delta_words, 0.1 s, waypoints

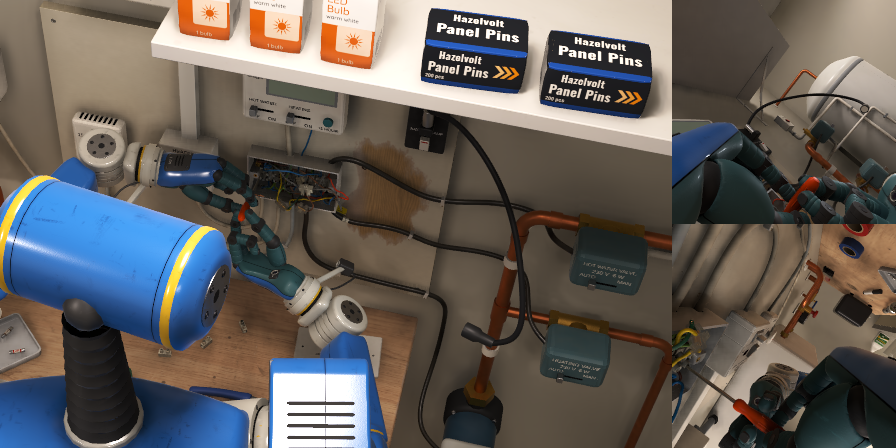R -64 1210 1192, -31 -91 28, -90 37 21, 0, tips 14 38 123, 16 57 125, 6 45 63. L -66 1202 1212, 75 66 0, -65 74 15, 5, tips 16 -33 124, 16 -61 125, 7 -43 69. Camera 1515, 4 71 70, 100 -6 0

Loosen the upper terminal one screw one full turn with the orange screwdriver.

R right 2 down 1 away 4 tipnear 3 tipright 12t505530484i506469482m500500500 L right 1 away 2 tipaway 3 tipleft 13 close 1t500500500i500500500m500501503
